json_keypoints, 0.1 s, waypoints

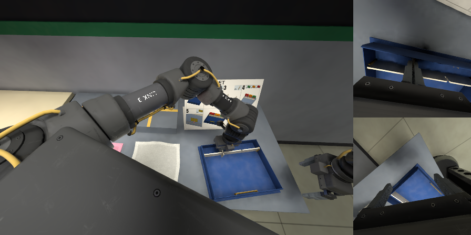R 401 -375 165, 0 0 -100, -100 0 0, 110. L 450 -80 39, 0 -1 -100, 52 -85 1, 3. Base. Head 25 54. Camera 116 31 683, 53 25 -81, 42 -91 0
{"right": {"points": [400.8, -375.7, 285.3, 465.9, -375.2, 165.4, 335.9, -375.3, 165.3]}, "left": {"points": [450.2, -79.3, 158.7, 456.1, -90.0, 38.8, 444.0, -70.4, 38.7]}, "base": [0.0, 0.0, 0.000], "head": [0.436, 0.946]}

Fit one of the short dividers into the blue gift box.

{"right": {"points": [400.9, -375.3, 285.7, 466.0, -374.8, 165.7, 336.0, -375.0, 165.7]}, "left": {"points": [451.7, -79.3, 157.3, 455.5, -88.4, 37.3, 445.0, -71.3, 37.4]}, "head": [0.430, 0.946]}
